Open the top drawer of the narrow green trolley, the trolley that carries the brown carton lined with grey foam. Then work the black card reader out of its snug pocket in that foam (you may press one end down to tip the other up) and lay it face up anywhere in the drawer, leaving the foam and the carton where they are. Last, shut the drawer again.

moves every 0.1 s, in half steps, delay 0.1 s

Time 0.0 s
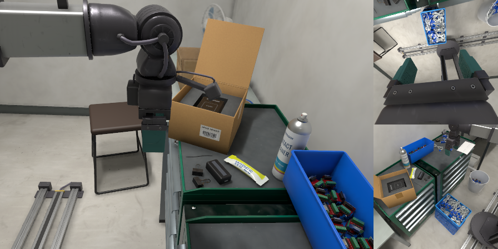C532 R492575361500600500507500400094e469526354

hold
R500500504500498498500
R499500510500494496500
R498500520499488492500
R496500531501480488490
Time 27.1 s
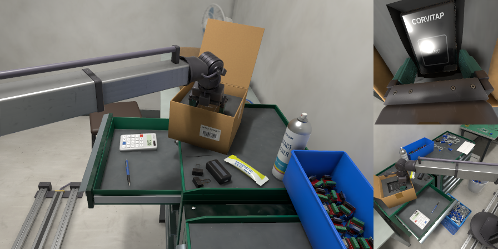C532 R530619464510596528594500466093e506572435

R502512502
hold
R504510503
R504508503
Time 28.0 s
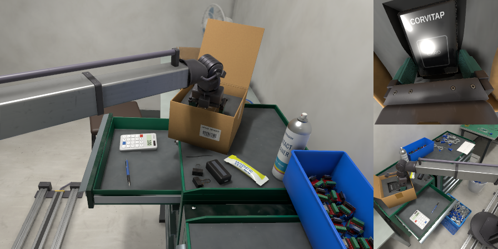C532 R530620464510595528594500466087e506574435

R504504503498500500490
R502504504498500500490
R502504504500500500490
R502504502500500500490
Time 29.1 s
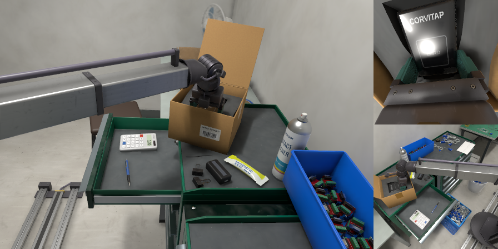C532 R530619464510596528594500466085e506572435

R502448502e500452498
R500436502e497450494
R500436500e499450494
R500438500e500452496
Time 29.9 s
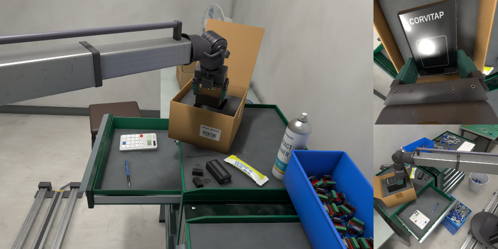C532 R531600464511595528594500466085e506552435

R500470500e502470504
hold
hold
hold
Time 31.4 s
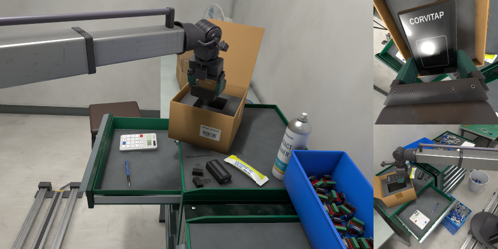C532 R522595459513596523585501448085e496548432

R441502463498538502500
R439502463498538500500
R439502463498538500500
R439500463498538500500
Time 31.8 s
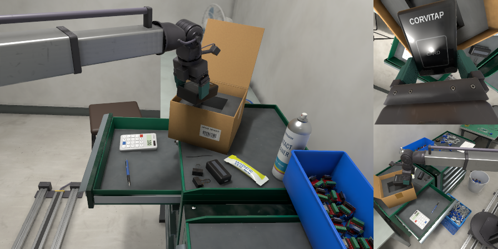C532 R512595452518597518571500430085e482548427

R439500463498538500500
R437500463500538500500
R439500463500538498500
R439498463500538498500
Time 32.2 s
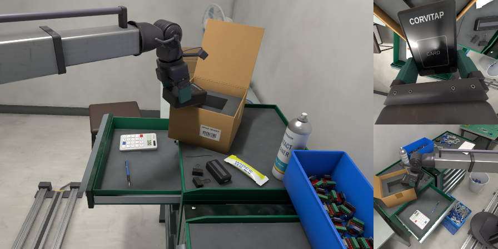C532 R499595445522597512549500413085e468548421

R439498465502538498500
R439498465502538496500
R443498465502536496500
R452498472502530496500
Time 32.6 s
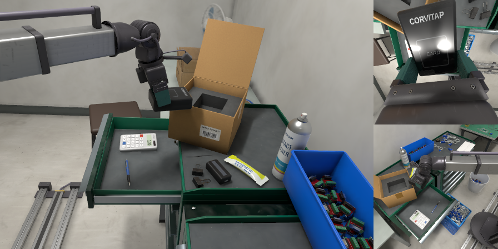C532 R487595437527596507524500403085e455548416

R461498477500524498500
R474500485500516498500
R483500490500510500500
hold
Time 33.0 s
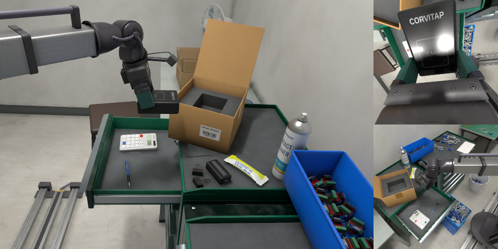C532 R480595433529596503509500400085e448548414

hold
hold
hold
R500504500
R500512500500500498500e498514498
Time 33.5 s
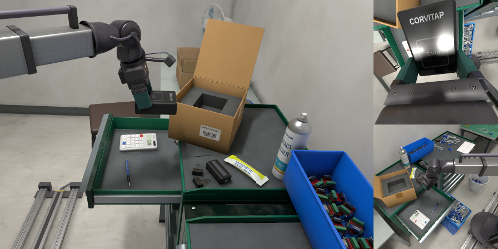C532 R480595433529596502508500400085e448548414

R500522500e498524498
R500532500e498534498
R500542500e500540500
R500550500e502546500
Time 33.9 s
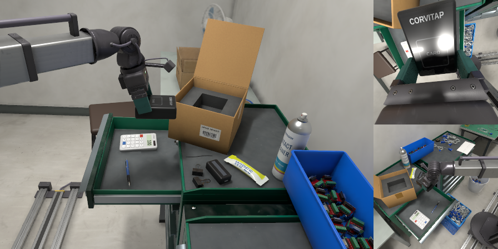C532 R480602433529596502508500400085e448554414

R500558500e504548500
R500560500e504548500
R500560500e502548500
R498560500e502548500
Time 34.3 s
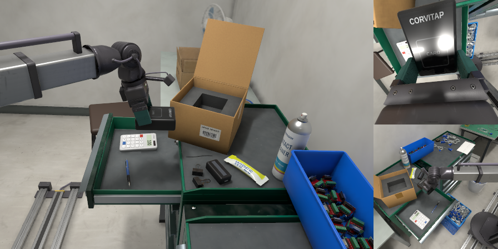C532 R480611433528596502508500400085e449565414

R498560500e500548498
R500560500e500548500
R500558500e502548500
R500558500e500548498
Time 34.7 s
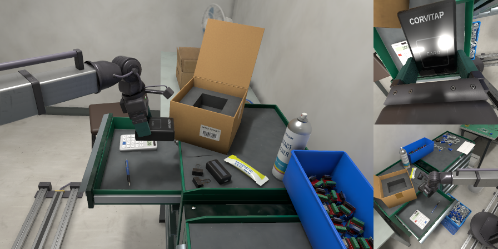C532 R480623433528596502508500400085e448574414

R500558500e500548500
R500558500e500548500
R500558500e500548500
R500560500e502548500
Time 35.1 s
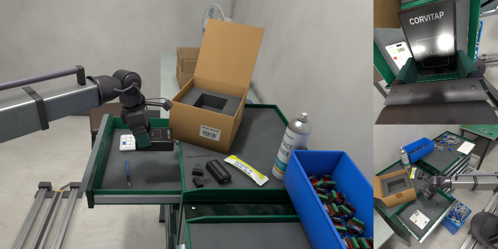C532 R480631433528596502508500400085e448585414

R500560500e502548500
R500558500e500548498
R500558500e500548498
R500558500e500548500
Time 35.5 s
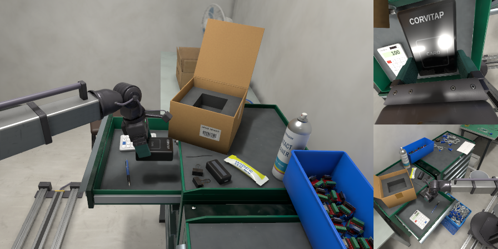C532 R480643433528596502508500400085e448594414

R500560500e500548500
R500558500e500548500
R498558500e500548498
R498558500e500548498
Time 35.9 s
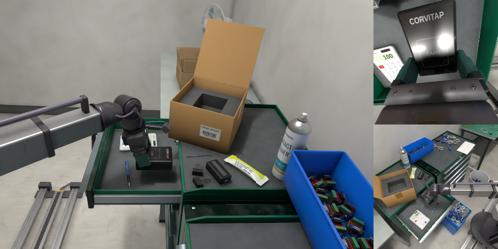C532 R480653433528596502508500400085e448605414

R500552500e498548498
R500544500e496546498
R500532500e498534498
R500518498e500518498
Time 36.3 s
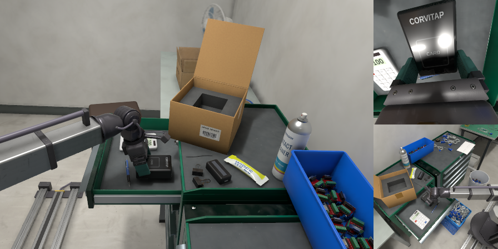C532 R480660433529596502508500400085e448613414

hold
R500500500
hold
hold
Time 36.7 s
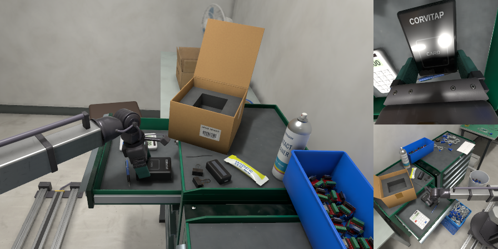C532 R480661433529596502508500400085e448614414

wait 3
R500502500
R500506500
R500508500
R500508500
R500508500
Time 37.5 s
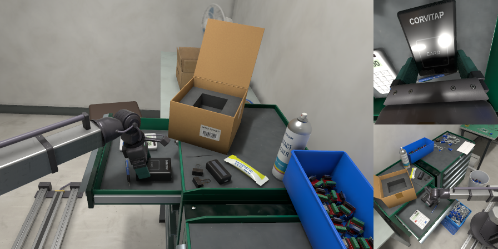C532 R480662433529596502508500400085e448616414

R500508500
R500498500e498500500
hold
hold
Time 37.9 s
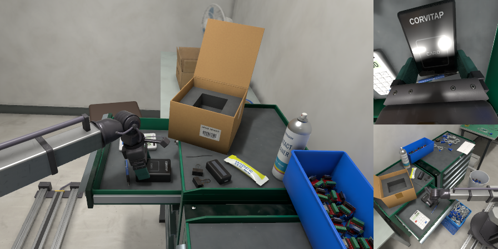C532 R480662433529596502508500400085e448616414

hold
hold
R500502500500500500510
hold
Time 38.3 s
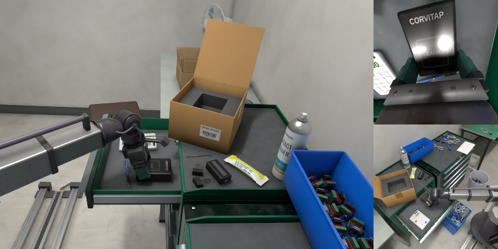C532 R480662433529596502508500400085e448616414

R500500500
hold
hold
hold
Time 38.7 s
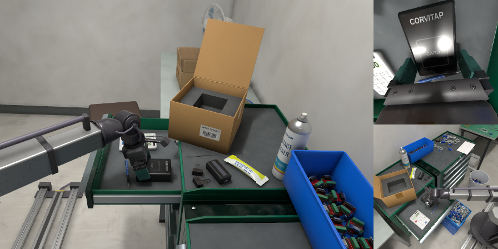C532 R480662433529596502508500400094e448616414

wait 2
R500496500
R500484500e500484500
R500468500e500468500
R500456500e500458500
R500458500e500458500
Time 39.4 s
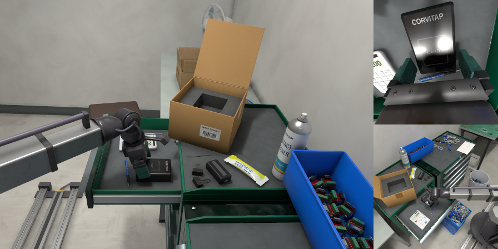C532 R480658433529596502508500400094e448611414

R500472500e500472500
hold
hold
hold
